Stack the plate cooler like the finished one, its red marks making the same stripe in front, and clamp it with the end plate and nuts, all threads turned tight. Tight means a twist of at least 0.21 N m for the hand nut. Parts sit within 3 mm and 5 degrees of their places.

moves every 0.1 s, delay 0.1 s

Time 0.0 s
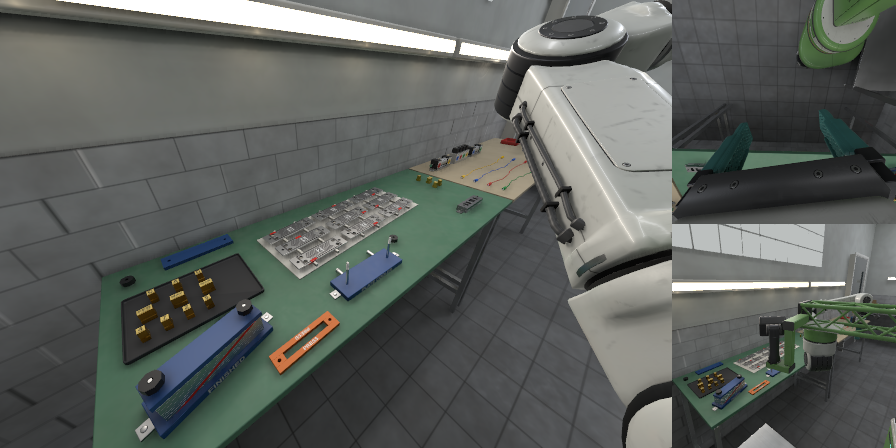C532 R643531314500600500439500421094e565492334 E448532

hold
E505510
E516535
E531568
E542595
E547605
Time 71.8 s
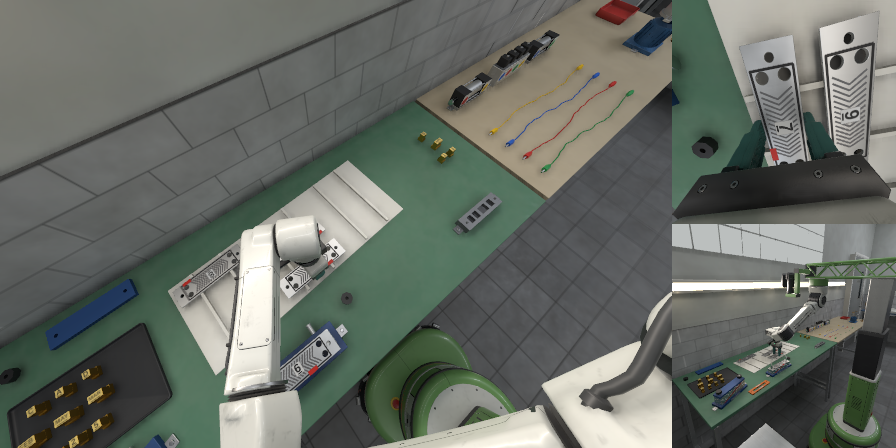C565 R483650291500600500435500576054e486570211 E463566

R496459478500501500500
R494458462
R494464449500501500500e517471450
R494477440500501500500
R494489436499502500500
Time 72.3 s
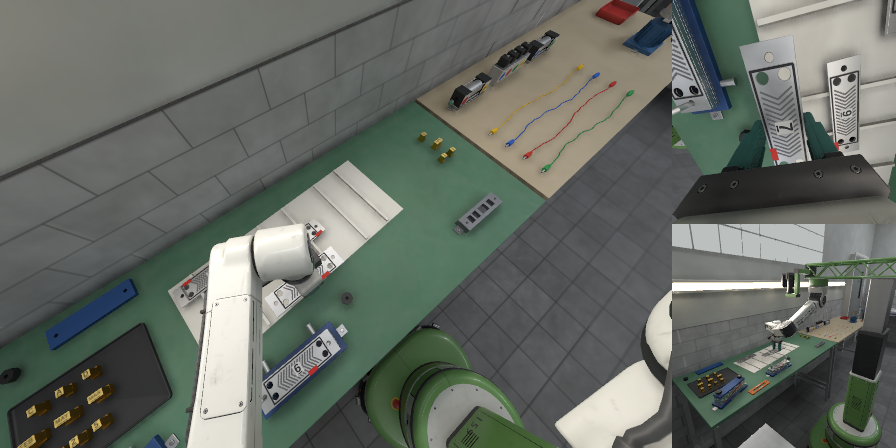C565 R480632276499600500436499577053e488558195 E463566

R495496435499502499500
R497499436500502499500
R498500441
R498500448500501500500
R499500462
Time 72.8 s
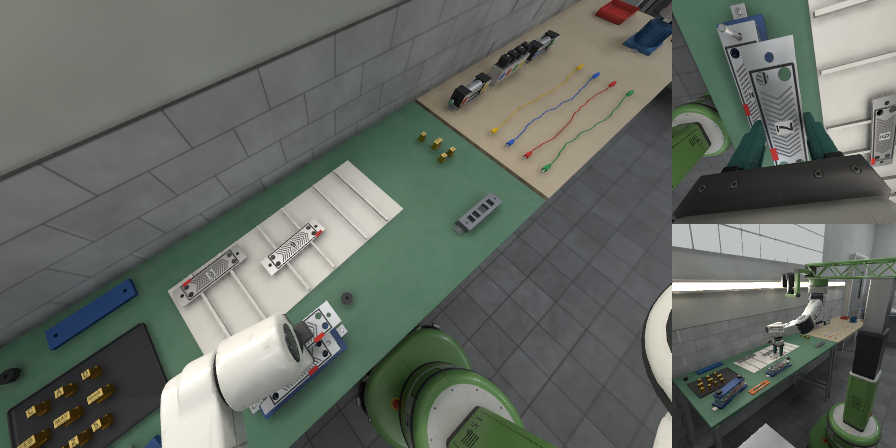C565 R478629243500600501438500579053e508545170 E463566

R500500477
R500500490
R500499496499500500500
R500499499
hold
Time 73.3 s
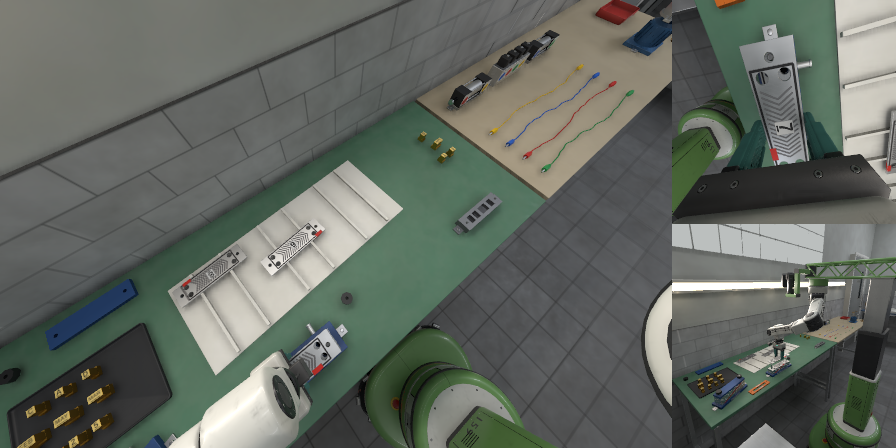C565 R478629232500600500439500579053e516540164 E463566

hold
R500501500
R500503500
R499505500
R499505500
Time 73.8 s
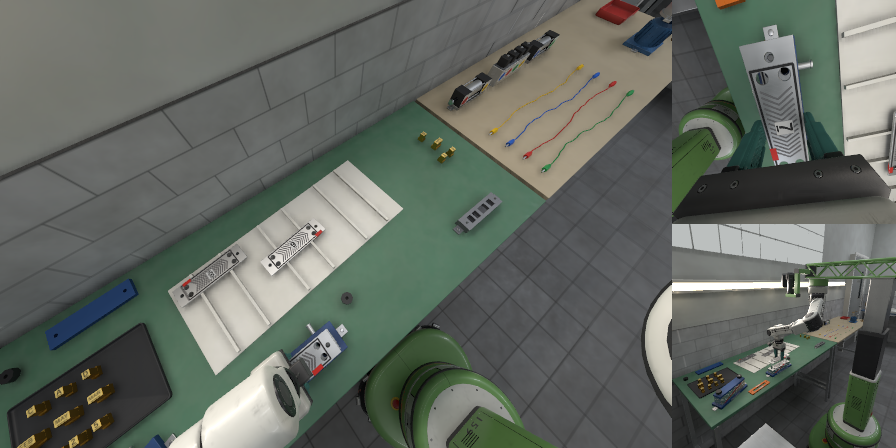C565 R478630231500600500439500579053e516541165 E463566

R500505501
R501505501
R501505500
R500505500
R500506500
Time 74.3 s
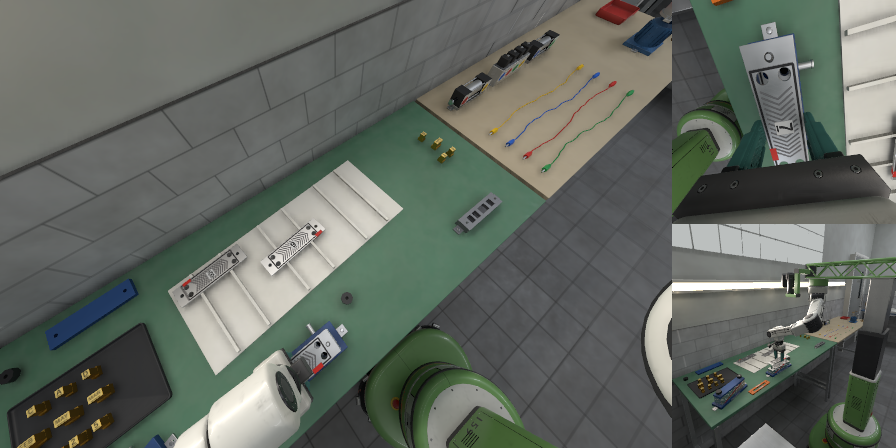C565 R478633232500600500439500579053e515543165 E463566

R500506500
R500505500
R500505500
R500505500
R500505500
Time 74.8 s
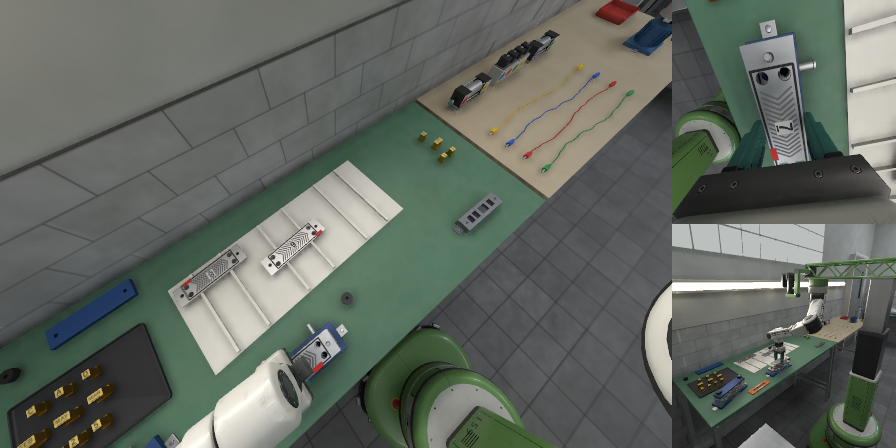C565 R478636232500600500439500579053e515544166 E463566

R500503500
hold
hold
R500502500
R500505500
R500509500
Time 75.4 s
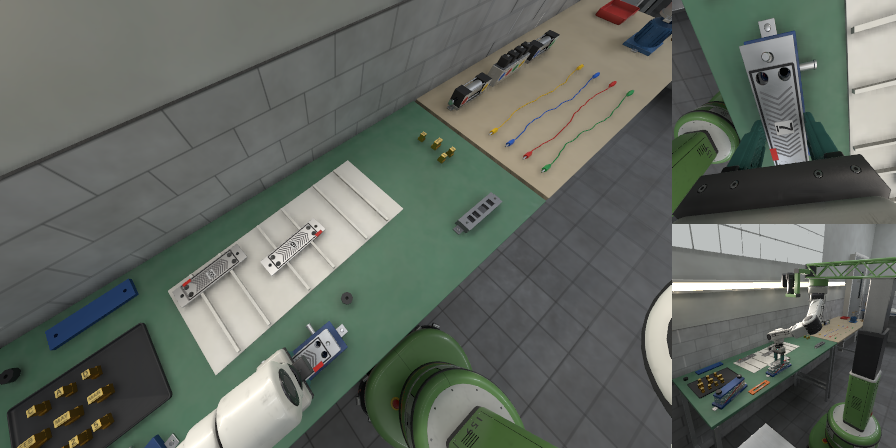C565 R478638232500600500439500579053e515546166 E463566

R501512500
R501511500
R500507500500500500513
hold
hold
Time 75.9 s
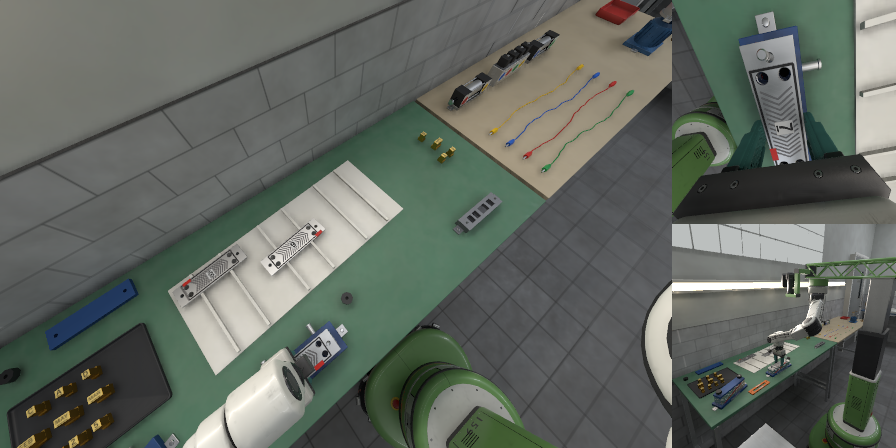C565 R478643232500600500439500579053e515549167 E463566

hold
R500500500
hold
hold
hold
R501494500500500500504
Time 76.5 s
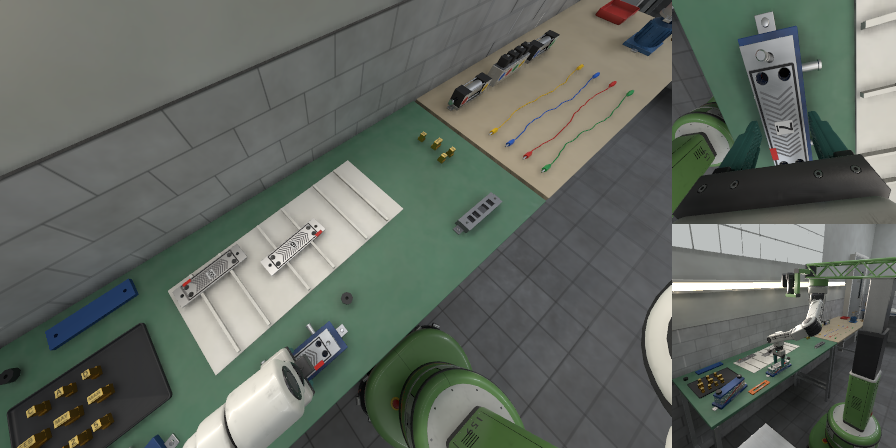C565 R478643232500600500439500579066e515549167 E463566

R500488500
R498487501500498500500
R496490504501494500500
R490494510501484500500
R482498515500474500500
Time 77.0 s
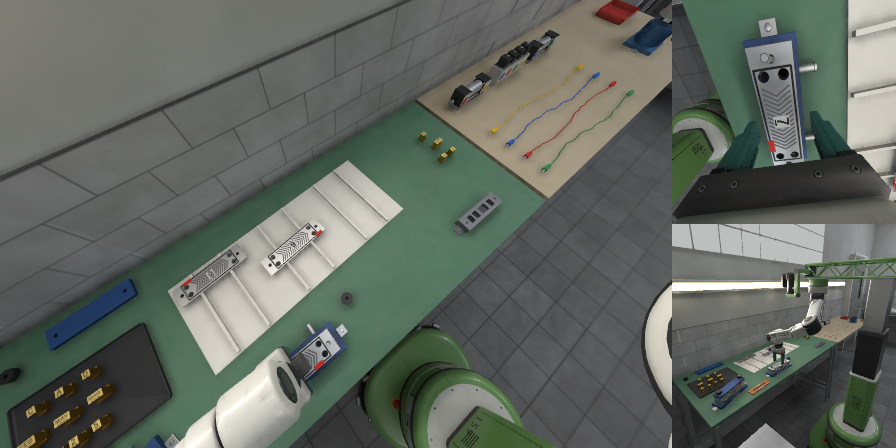C565 R477638233500600500434500575070e515547167 E463566

R474500522500463500500
R468500527500455500500
R466500529500450500500
R465500530499449500500
R465499530499449500500
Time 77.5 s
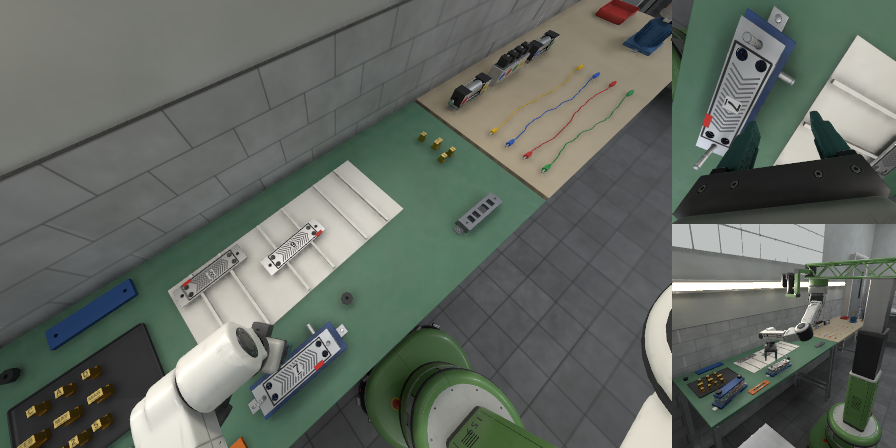C565 R461638245500600500400500509070e508559177 E463566

R465499530500449501500
R465500530500449501500
R465500529500449501500
R465500530500449500500
R465500529500448500500
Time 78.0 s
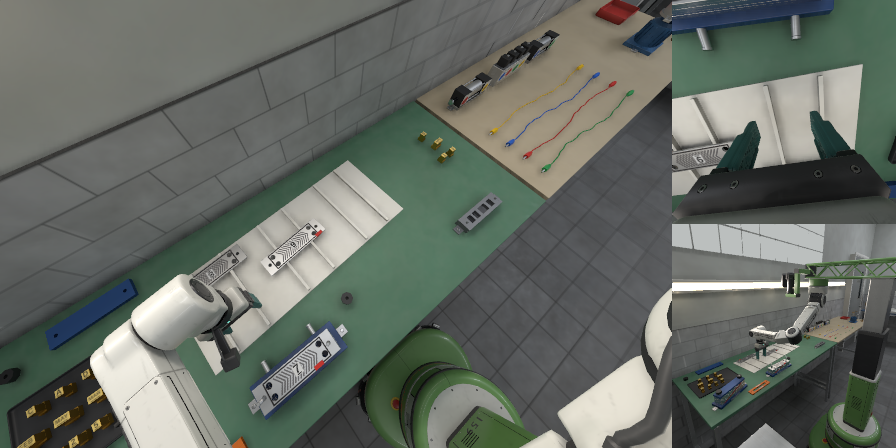C565 R443638261500600500433500426070e497571195 E463566

R465500530500448501500e478504540
R465499530500449501500
R464499530500449501500
R464501529500450501500
R467504527500454501500e481493541
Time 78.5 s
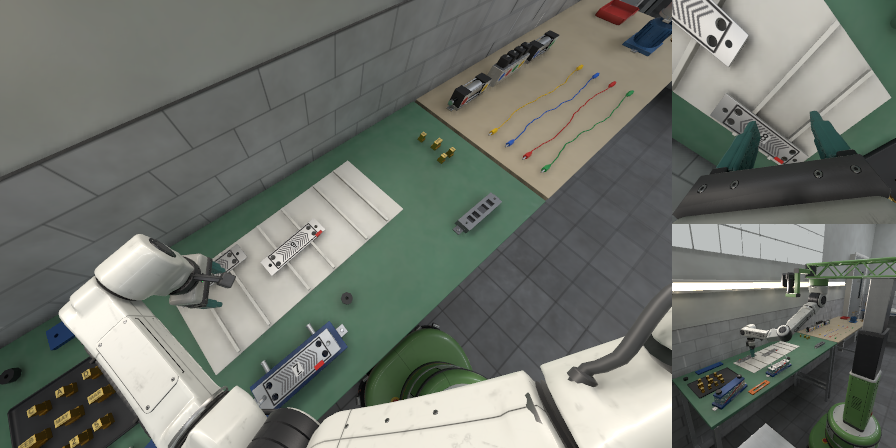C565 R425639277501600500520500402070e485574217 E463566

R472508523500460501500e483491537
R479509517500471501500
R486508510500482502500
R492504504500491502500
R497501501
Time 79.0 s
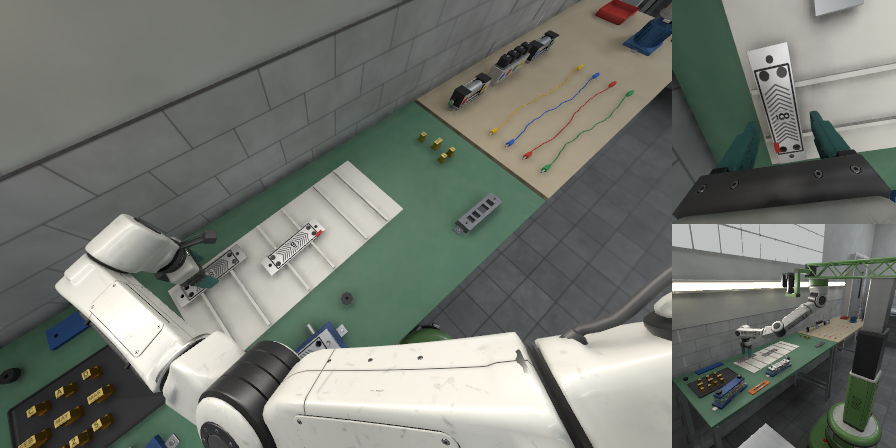C565 R414643286500600500568500427070e478571235 E463566

hold
hold
hold
R500503500500501500500
R501507501500502500500
R501514501
